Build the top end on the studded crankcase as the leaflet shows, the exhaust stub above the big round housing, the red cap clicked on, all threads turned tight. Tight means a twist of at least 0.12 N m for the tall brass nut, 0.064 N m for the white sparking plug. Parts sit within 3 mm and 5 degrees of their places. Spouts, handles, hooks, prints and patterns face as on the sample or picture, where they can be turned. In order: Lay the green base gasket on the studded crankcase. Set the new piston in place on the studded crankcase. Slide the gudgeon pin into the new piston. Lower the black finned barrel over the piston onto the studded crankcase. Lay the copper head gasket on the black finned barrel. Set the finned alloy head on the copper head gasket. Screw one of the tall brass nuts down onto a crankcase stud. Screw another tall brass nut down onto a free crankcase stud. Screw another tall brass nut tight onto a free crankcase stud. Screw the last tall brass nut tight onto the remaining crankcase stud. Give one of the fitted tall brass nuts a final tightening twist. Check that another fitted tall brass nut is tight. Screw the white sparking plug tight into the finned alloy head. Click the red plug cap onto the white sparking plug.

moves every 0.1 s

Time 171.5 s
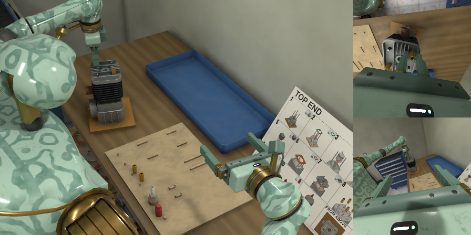C540 R531682445457507590590509542110e526720345 L438725592501600500471500596022e380680549

L499500500500442500500
L500500500500442500500
L500499500500442500500
L500499500500442500500
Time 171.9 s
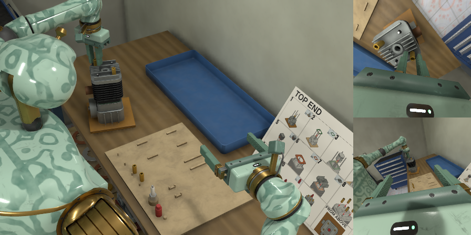C540 R531682445457507590590509542110e526720345 L438725592500600500409501541022e380678549

L499499500500442500500
L499500499500443500478
L500499499500457500500
L500500499500480499500
